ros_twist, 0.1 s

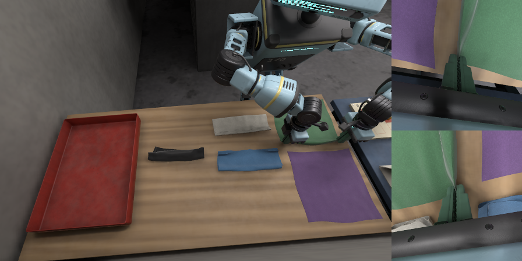R 542 -117 873, 2 0 -100, 100 -5 2, 3. L 561 113 873, 3 -1 -100, -100 5 -3, 3. Base. Camera 878 -507 1597, -51 1 -86, 8 100 -4

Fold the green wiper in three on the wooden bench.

right_twist: {linear: {x: -0.050, y: 0.010, z: 0.071}, angular: {x: -0.03, y: -0.36, z: 0.00}}
right_gripper: {position: 0.004}
left_twist: {linear: {x: -0.055, y: 0.000, z: 0.061}, angular: {x: 0.04, y: -0.39, z: 0.00}}
left_gripper: {position: 0.004}
cmd_vel: {linear: {x: 0.000, y: 0.000}, angular: {z: 0.00}}
